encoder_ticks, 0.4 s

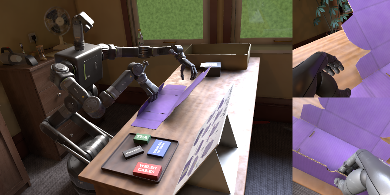R joints 72 19 -51 96 50 -97 64, 543 -22 826, -28 26 -93, 96 -1 -29, 0, tips 16 35 123, 21 46 124, 4 47 123, -12 47 121, -28 49 110. L joints 81 48 -61 71 90 -53 11, 682 262 848, 2 -43 -90, -98 18 -11, 47, tips 15 -16 124, 21 -78 125, 4 -78 125, -12 -78 122, -27 -80 109. Torso joints 168. Base. Camera 1109 -1167 1446, -42 80 -43, 90 41 -12
2866,2261,1472,3143,2618,939,2777,0,16,35,123,21,46,124,4,47,123,-12,47,121,-28,49,110,2970,2590,1358,2855,3069,1448,2173,47,15,-16,124,21,-78,125,4,-78,125,-12,-78,122,-27,-80,109,168,0,0,2048

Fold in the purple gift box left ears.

2812,2321,1428,3359,2445,978,2858,0,19,65,108,19,28,114,5,40,119,-12,45,120,-28,49,110,2969,2590,1358,2854,3069,1448,2172,47,14,-16,124,21,-78,125,4,-78,125,-12,-78,122,-27,-80,109,168,0,0,2048
